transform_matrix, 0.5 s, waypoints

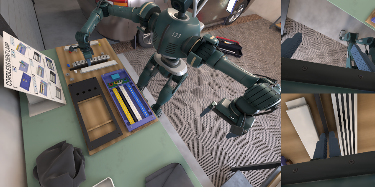R 457 -364 861, 0 0 -100, -26 -97 0, 7. L 352 479 1101, 0 0 -100, 0 -100 0, 110. Base. Camera 748 365 1564, -47 -34 -82, -71 69 12
right matrix: 0.966 -0.260 -0.001 0.457 -0.260 -0.966 0.002 -0.364 -0.001 -0.002 -1.000 0.861; gripper: 0.007
left matrix: 1.000 0.001 0.003 0.352 0.001 -1.000 0.000 0.479 0.003 0.000 -1.000 1.101; gripper: 0.110
base: 0.000 0.000 0.000

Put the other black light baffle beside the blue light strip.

right matrix: 0.971 -0.239 0.001 0.456 -0.239 -0.971 0.002 -0.359 0.001 -0.003 -1.000 0.913; gripper: 0.000
left matrix: 1.000 0.000 0.003 0.352 0.000 -1.000 0.000 0.480 0.003 0.000 -1.000 1.101
